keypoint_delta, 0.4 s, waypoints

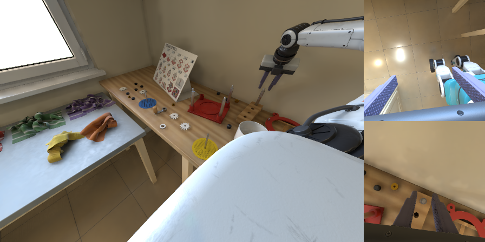R 444 308 600, 20 91 35, 87 0 -49, 34. L -323 157 -146, 0 100 0, 70 0 72, 128. Base. Head -46 43. Camera 465, 0 68 73, 100 0 0

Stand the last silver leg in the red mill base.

R500562500500500500500500500 L500500500 B500500500 E500500
